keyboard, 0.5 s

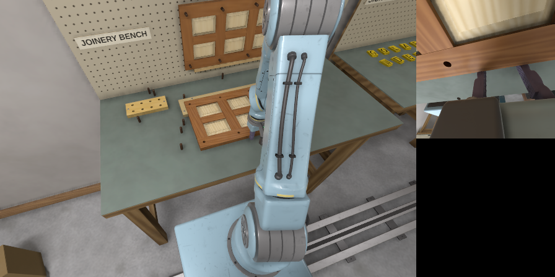R 172 618 469, 0 100 -3, 95 1 30, 50. Base. Camera 634, 0 80 60, 100 0 0

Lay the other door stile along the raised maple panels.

> d7 r13 s22 x15 B 0 0 0.1
